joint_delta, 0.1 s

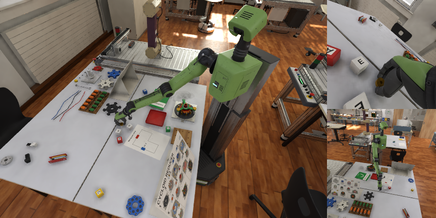R joints 35 20 35 -38 27, 619 -417 736, 0 0 -100, 83 -56 0, 25, tips 15 25 124, 24 64 126, 6 66 125, -10 40 66. Torso joints 746. Base. Camera 787 408 1789, -39 -55 -74, -84 54 3

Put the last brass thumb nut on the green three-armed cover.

R500500500500500483t501510498i499497499m500497499r500500498 B500500500
